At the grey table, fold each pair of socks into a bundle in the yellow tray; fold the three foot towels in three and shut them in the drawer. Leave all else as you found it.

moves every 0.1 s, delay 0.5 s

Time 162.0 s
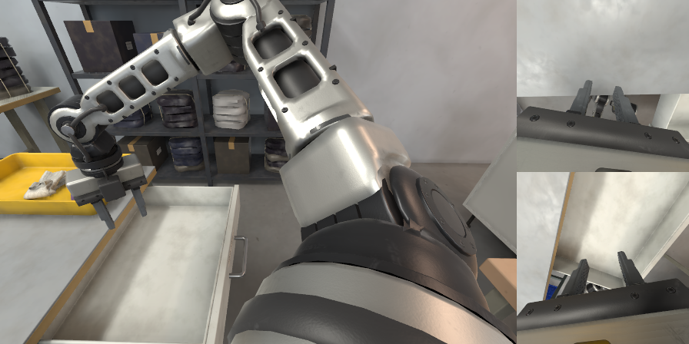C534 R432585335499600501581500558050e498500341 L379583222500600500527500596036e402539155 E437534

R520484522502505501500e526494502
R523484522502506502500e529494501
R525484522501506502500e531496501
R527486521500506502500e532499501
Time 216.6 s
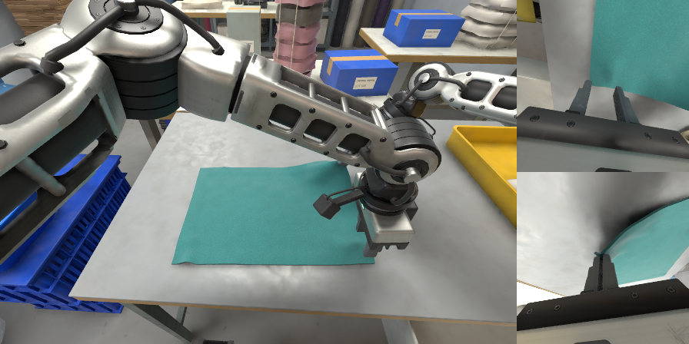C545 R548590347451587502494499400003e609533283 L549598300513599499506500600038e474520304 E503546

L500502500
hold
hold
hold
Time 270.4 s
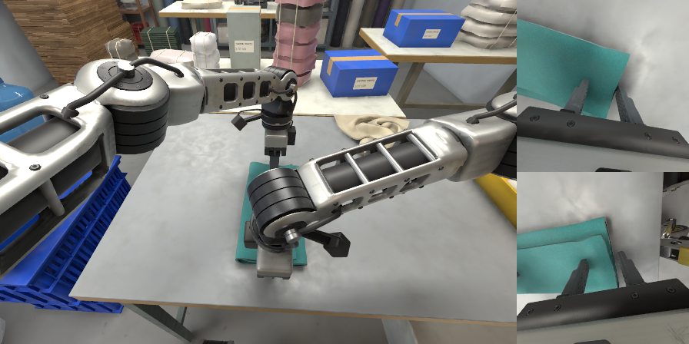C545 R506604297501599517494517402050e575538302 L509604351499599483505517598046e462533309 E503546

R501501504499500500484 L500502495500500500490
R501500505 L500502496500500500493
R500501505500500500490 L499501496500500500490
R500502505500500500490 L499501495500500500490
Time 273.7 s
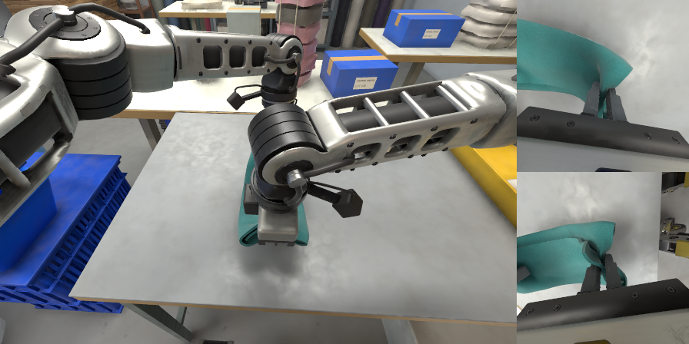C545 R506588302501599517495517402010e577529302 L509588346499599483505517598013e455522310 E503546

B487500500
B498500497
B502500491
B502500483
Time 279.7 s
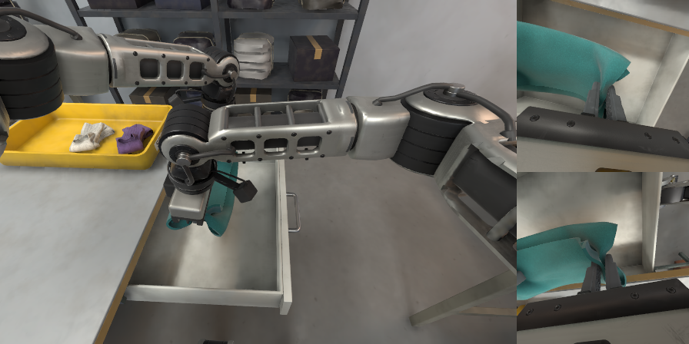C545 R468596313484598510493509401009e550538305 L470596358483598492504509600012e435522310 E503546

R500500500499500500500
hold
hold
hold
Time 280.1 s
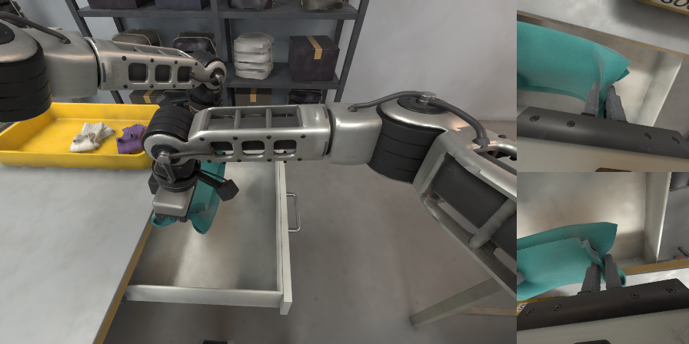C545 R461597315480598510494508401009e544540304 L463597360480598493503508600012e431523310 E503546

R500501499 L500502500
R500506499e499506500 L500507500e501504500
R500514500e499513500 L500514500e501511500
R500522500e499519500 L500521500e501518500
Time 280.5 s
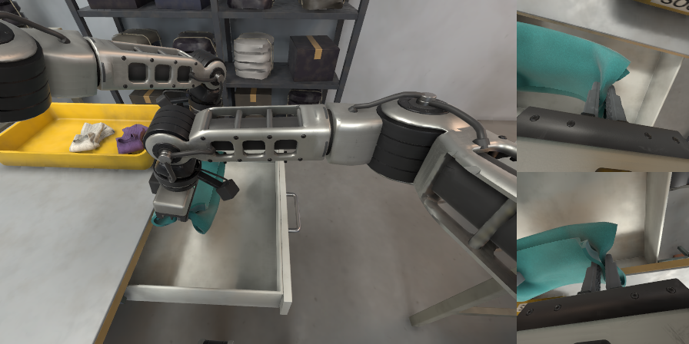C545 R461597315480598509494508401009e544540304 L463597359480598493503508600012e431523310 E503546

R500525500e499522500 L500525500e501522500
R500523500e500523500 L500524501e500523500
R500520500e500521500 L500520501e499521500
R500518500e500519500 L500518500e499518500
R500518500e500518500 L500517500e499517500
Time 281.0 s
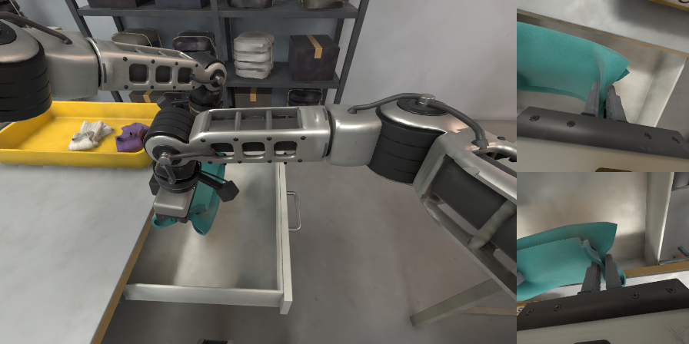C545 R461598315480598509494508401009e544542304 L463598359480598493503508600012e432524310 E503546

R500516500e500516500 L500516500e500516500
R500515500e500515500 L500515500e500515500
R500514500e500515500 L500514500e500514500
R500514499e500515500 L500514500e500514500
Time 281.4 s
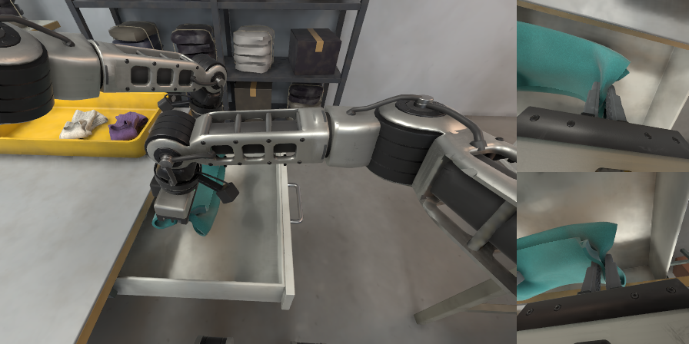C545 R461599315480598509494508401009e544541304 L463599360480598493503508600012e432523310 E503546

R500510499e500513501 L500510500e499512499
hold
hold
hold
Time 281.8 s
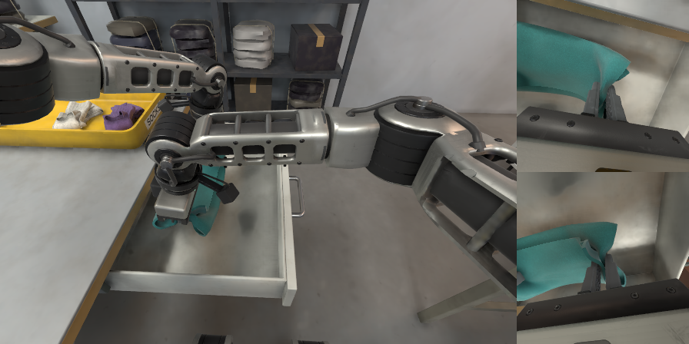C545 R461600315480598509494508401009e544542304 L463600360480598493503508600012e432524310 E503546

hold
hold
R500507500 L500507500
R499515500 L499515500
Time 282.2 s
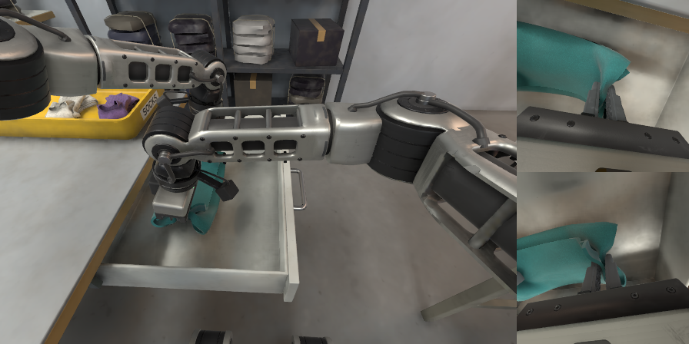C545 R461597315480598509494508401009e544540304 L463597359480598493503508600012e432522309 E503546

R499518500 L499518501
R499516500 L499516501
R500510500 L500510500
hold
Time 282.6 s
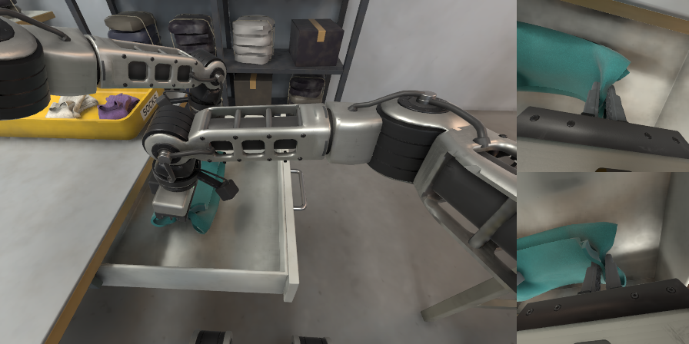C545 R461598315480598509494508401009e544540304 L463598360480598493503508600012e432522310 E503546

hold
hold
R499504500 L499504500
R499508500 L499508500501499499500
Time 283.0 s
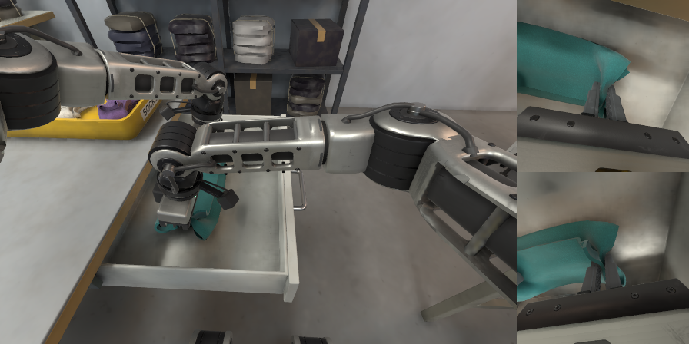C545 R461604315480598509494508401009e543543303 L463604360480598493503508600012e433526310 E503546

R499510500 L498510500
R499508500 L498508500500500500500
R500505500 L499505500
R500502500500500499500
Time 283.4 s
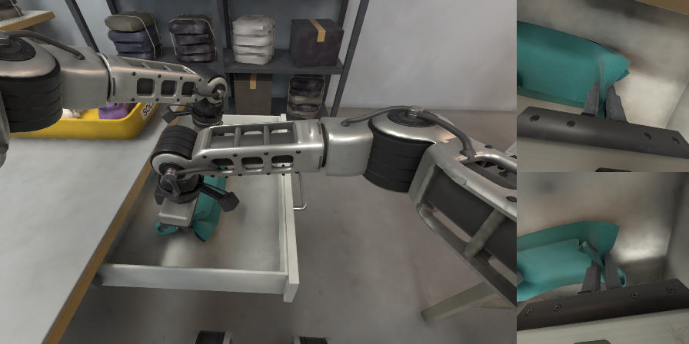C545 R461606315480598509493508401009e543544303 L463606360480598493503508600012e433526310 E503546

L500501500
hold
hold
hold
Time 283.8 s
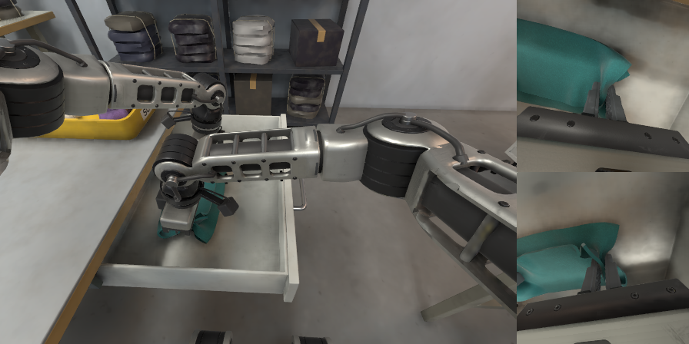C545 R460609315480598509494508401009e542546303 L462609360480598493503508600012e432528310 E503546

hold
R500501496500500501514 L501500504500500500512
R500501492499499501540 L501500508500500500538
R500500488497499500537 L501499513503501500500
R499498485495499500500 L501498516505502500500
R499497483495499501500 L501497517505501500500
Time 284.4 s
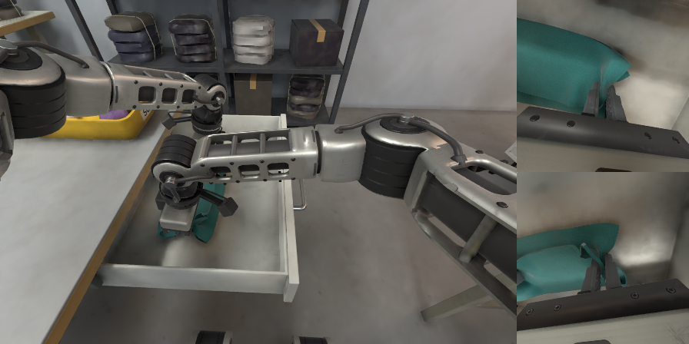C545 R460609315481598509494508401009e542546303 L462609360480598493503508600012e432528310 E503546

R500497484495499501500 L501498516505501500500
R501496486495499500500 L502496514505501499500
R501493489495499499500 L502493511505501499500
R502489494 L502489507503501499500
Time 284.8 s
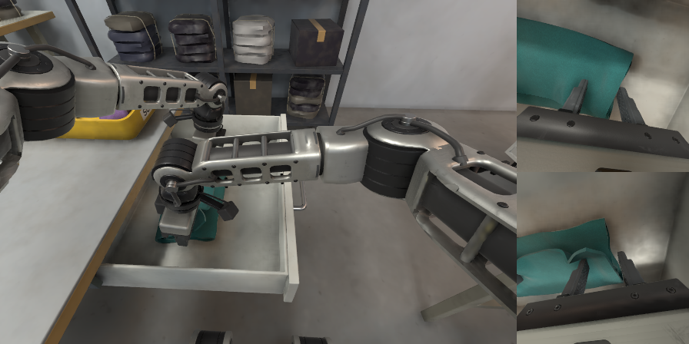C545 R460609312481598507495506400050e543546303 L463609363480598495503506600050e435529311 E503546

R503486498499500498500 L503486502501500498500
R504485501 L503484500
R503485501 L502485500500500499500
R504485501500500499500 L502485500500500499500
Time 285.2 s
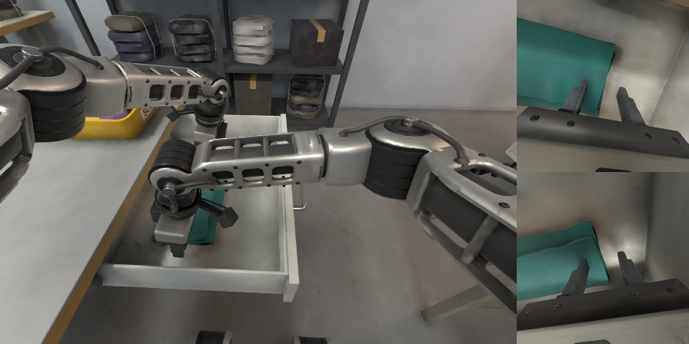C545 R460607305480598499496498400050e543546303 L463607370481598503505498600050e437529311 E503546

R504485501500500498500 L502485500500500499500
R503485501 L502485500500500499500
R503486501 L502485500500500499500
R503488500500500499500 L502488499500500499500
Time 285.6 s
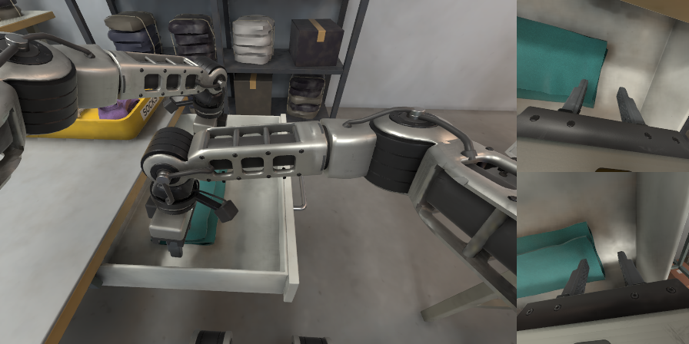C545 R462601304482598497496496400050e544543303 L465601371483598505505496600050e436526311 E503546

R502492500 L501492499
R500496500 L500496500
hold
R500500500
